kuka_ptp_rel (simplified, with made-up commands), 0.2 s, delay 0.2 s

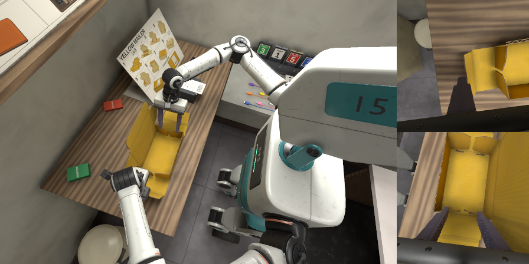R joints 100 38 -101 91 -72 73 -42, 502 -122 83, -1 28 -96, 100 3 0, 69. L joints 116 36 -120 94 -70 76 52, 490 200 94, 0 0 -100, 4 -100 0, 0. Torso joints 339. Base. Camera 318 277 874, 5 -47 -88, -96 -28 9

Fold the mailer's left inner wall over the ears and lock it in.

R: GRIP(68.9)
L: PTP_REL {A1 0.33, A2 4.54, A3 -0.86, A4 0.87, A5 -1.30, A6 0.77, A7 -3.28}
L: GRIP(40.0)
